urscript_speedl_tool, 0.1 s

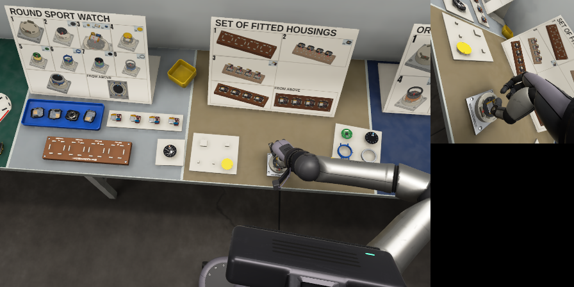R 172 1105 381, 0 100 0, -42 0 91, 5, tips 15 26 91, 15 53 91, 5 36 62, -8 34 56. Base. Camera 1165, -1 93 36, 100 1 0

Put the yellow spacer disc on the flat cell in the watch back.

speedl(in_tool([0.000, 0.000, 0.000, 0.00, 0.00, 0.00]), a=5)
rq_move(194)
set_thumb([0.000, -0.090, 0.080])
set_index([-0.010, 0.110, 0.070])
set_middle([0.000, 0.000, 0.000])
set_ring([0.000, 0.000, 0.000])
set_base([0.000, 0.000, 0.00])
